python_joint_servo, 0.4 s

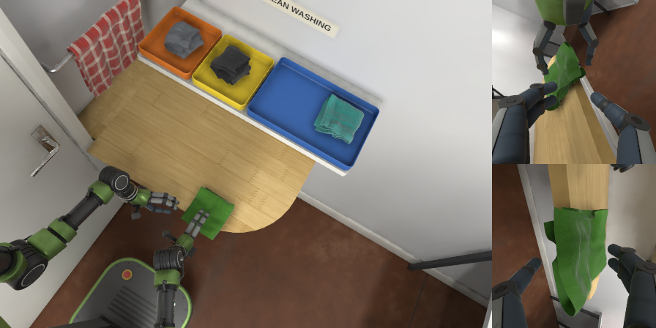R joints -32 -19 96 -16 -56 38, 458 -95 2, 91 0 -42, 42 0 91, 100, tips 0 -59 146, 12 58 147, -12 59 147. L joints -4 -7 89 28 -81 -64, 446 24 25, 29 -87 -40, -34 30 -89, 50, tips 0 34 146, 12 -33 147, -12 -33 147. Torso joints 698. Base. Camera 246 -245 1284, 37 9 -93, 50 -86 11
right.servo_j([-0.558, -0.329, 1.676, -0.280, -0.985, 0.671])
right.gripper.move(0.100)
right.move_thumb(0.000, -0.059, 0.146)
right.move_index(0.012, 0.058, 0.147)
right.move_middle(-0.012, 0.059, 0.147)
left.servo_j([-0.075, -0.121, 1.555, 0.497, -1.416, -1.108])
left.gripper.move(0.050)
left.move_thumb(0.000, 0.034, 0.146)
left.move_index(0.012, -0.033, 0.147)
left.move_middle(-0.012, -0.033, 0.147)
torso.move(0.698)
base.move(0.000, 0.000, 0.000)

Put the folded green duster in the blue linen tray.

right.servo_j([-0.580, -0.354, 1.663, -0.343, -0.916, 0.736])
right.gripper.move(0.093)
right.move_thumb(0.000, -0.057, 0.145)
right.move_index(0.012, 0.056, 0.146)
right.move_middle(-0.012, 0.056, 0.146)
left.servo_j([-0.166, -0.101, 1.502, 0.431, -1.259, -1.222])
